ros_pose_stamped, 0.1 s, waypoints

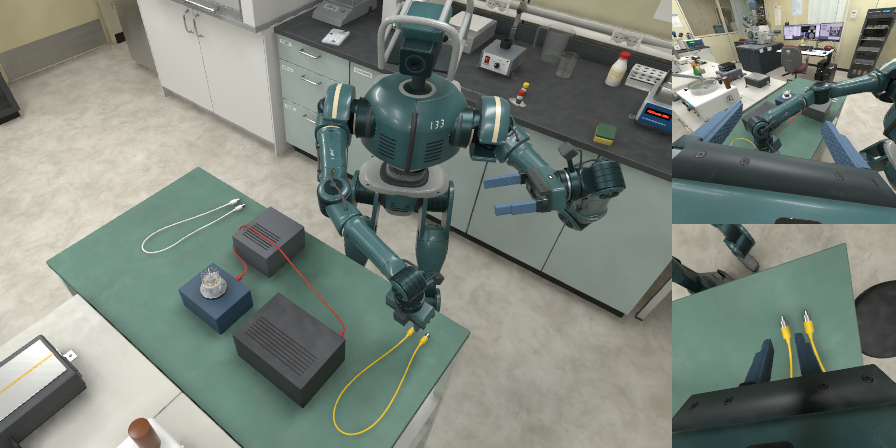R 540 48 60, -19 13 -97, 54 84 1, 31. L 463 171 439, 12 -96 -24, -96 -6 -27, 110. Base. Camera 1221 -43 1085, -69 -10 -71, -16 99 1
right_pose: {position: {x: 0.5398, y: 0.0476, z: 0.0598}, orientation: {x: -0.280, y: -0.953, z: -0.035, w: 0.108}}
right_gripper: {position: 0.0306}
left_pose: {position: {x: 0.4626, y: 0.1710, z: 0.4390}, orientation: {x: 0.512, y: -0.596, z: 0.516, w: 0.340}}
left_gripper: {position: 0.1100}
base: {forward: 0.0000, left: 0.0000, turn_left: 0.000}

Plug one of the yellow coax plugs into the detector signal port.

right_pose: {position: {x: 0.5394, y: 0.0494, z: 0.0398}, orientation: {x: -0.285, y: -0.952, z: -0.036, w: 0.106}}
left_pose: {position: {x: 0.4628, y: 0.1713, z: 0.4384}, orientation: {x: 0.512, y: -0.596, z: 0.517, w: 0.340}}
base: {forward: 0.0001, left: 0.0002, turn_left: 0.001}
